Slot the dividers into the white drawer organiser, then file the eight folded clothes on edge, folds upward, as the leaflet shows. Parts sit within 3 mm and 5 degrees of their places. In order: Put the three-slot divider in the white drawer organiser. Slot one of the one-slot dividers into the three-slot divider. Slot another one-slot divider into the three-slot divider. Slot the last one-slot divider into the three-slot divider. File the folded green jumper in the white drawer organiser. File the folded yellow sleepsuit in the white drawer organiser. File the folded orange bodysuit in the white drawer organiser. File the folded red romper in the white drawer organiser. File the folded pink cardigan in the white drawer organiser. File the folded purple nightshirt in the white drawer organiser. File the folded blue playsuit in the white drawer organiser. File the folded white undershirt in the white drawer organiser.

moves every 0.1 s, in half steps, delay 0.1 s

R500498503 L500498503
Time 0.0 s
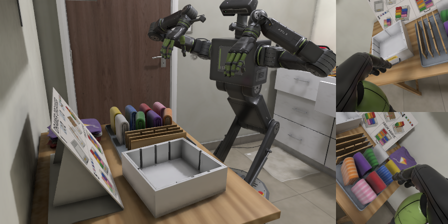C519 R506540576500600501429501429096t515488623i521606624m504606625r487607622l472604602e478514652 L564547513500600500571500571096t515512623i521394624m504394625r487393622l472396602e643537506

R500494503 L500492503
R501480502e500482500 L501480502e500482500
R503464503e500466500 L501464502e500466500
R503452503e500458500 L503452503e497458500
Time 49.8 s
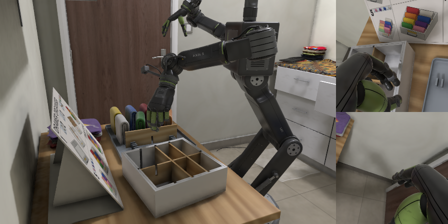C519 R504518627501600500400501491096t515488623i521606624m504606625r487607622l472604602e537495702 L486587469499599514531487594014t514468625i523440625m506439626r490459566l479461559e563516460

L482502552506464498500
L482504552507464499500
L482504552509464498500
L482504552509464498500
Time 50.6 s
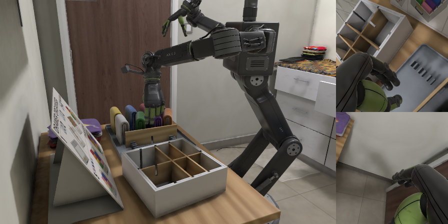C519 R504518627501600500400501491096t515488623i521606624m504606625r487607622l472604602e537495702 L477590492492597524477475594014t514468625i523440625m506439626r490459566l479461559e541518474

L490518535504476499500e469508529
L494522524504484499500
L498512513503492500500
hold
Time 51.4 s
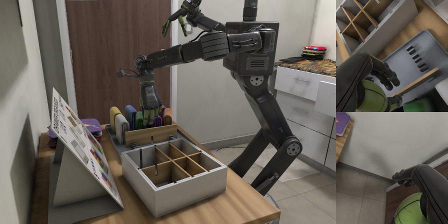C519 R505518627501600500400501491096t515488623i521606624m504606625r487607622l472604602e537495702 L474594499489596526462472588014t514468625i523440625m506439626r490459566l479461559e536520478

L502518490
L504534486
L502536493
L500532500
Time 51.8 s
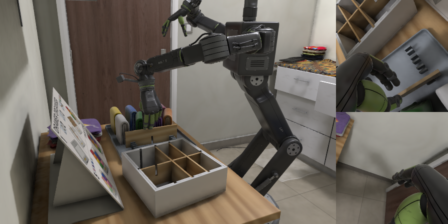C519 R504518627501600500400501491096t515488623i521606624m504606625r487607622l472604602e537495702 L475601497489596526462472588014t514468625i523440625m506439626r490459566l479461559e536523478

L498526504
L500518506
L501506504
hold
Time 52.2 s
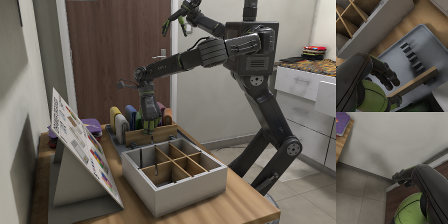C519 R504518627501600500400501491096t515488623i521606624m504606625r487607622l472604602e537495702 L474605498489596526462472588014t514468625i523440625m506439626r490459566l479461559e535526480

L503498500
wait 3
L502498499
hold
L502498499
hold
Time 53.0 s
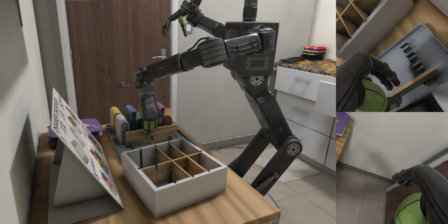C519 R504518627501600500400501491096t515488623i521606624m504606625r487607622l472604602e537495702 L474605498489596526462472588014t514468625i523440625m506439626r490459566l479461559e535526480

hold
Lt501494500i500504500m501506500
hold
Lt500494499i500505500m500506499
Lt500499499i500505500m500506499
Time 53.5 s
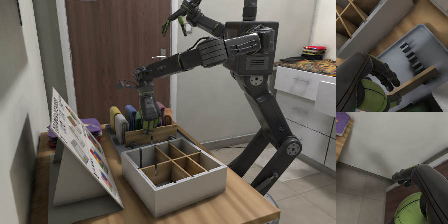C519 R504518627501600500400501491096t515488623i521606624m504606625r487607622l472604602e537495702 L474605498489596526462472588006t515464625i523443625m507444626r490459566l479461559e535526480

Li500505500m500503499
Lt500498499i500500499m500501499
Lt501490498i499501499m499502499r500500499l500500499
Lt502483495i499503498m499504498r500500497l500500497
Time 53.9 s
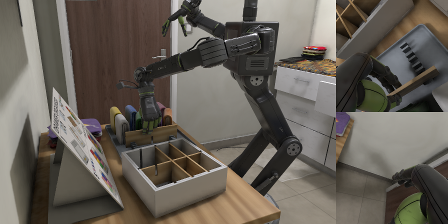C519 R504518627501600500400501491096t515488623i521606624m504606625r487607622l472604602e537495702 L474605498489596526462472588005t515465624i524446625m507446625r490459566l479461559e535526480

Lt502482494i499507498m499507497l501500497
Lr500500497
Lm500508496r500500497l501499498
Li498507497l500500498
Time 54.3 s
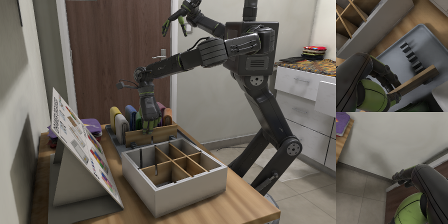C519 R504518628501600500400501491096t515488623i521606624m504606625r487607622l472604602e537495702 L474605498489596526462472588002t515462624i524446625m506446625r490460562l479461556e535526480

Lr500500497l500500498
Ll500500498
Lr500499497l500499498
hold
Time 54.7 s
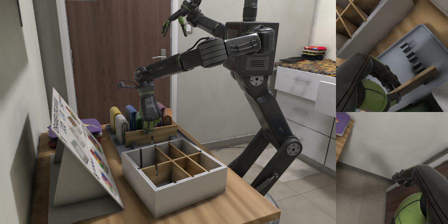C519 R504518627501600500400501491096t515488623i521606624m504606625r487607622l472604602e537495702 L474605498489596526462472588002t515463624i523446625m507446625r490459559l479460553e535526480

L503490500499500498500
L501458502489500496500r500499498l500499498
Re500500500 L500426500481502493500e482460518
L500406494474506491500
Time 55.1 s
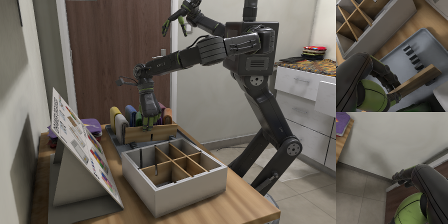C519 R504518627501600500400501491096t515488623i521606624m504606625r487607622l472604602e537495702 L474597498492598518462480590002t515462624i523446625m507446625r490458556l478459551e533521481

L504404486472512489500
L507420471477522491500
L508444457484530493500
L511468446492532497500
